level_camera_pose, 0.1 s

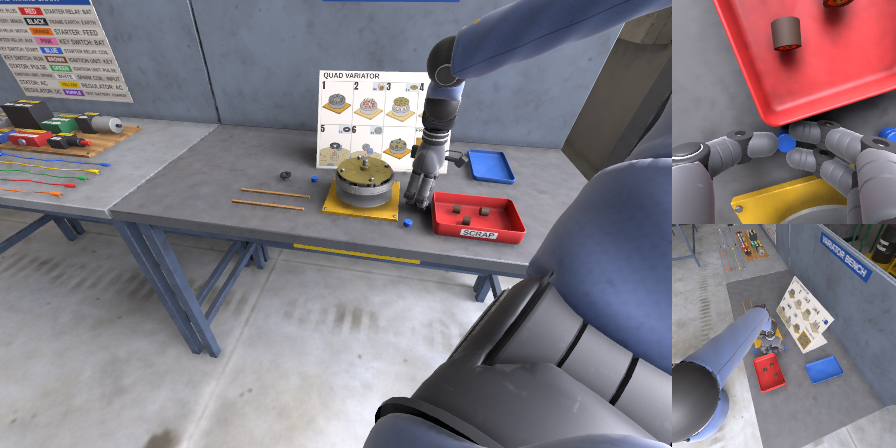R 234 476 685, -1 100 0, -55 0 -83, 9, tips 0 -17 157, 15 14 160, -15 14 159. Base. Head -43 39. Camera 483, 0 63 78, 100 0 0
R559619421499600500445500417009t500500500i500500500m500500500 B500500500 E500500

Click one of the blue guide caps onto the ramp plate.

R559617421499600500445500417000t500508497i500493497m500493497
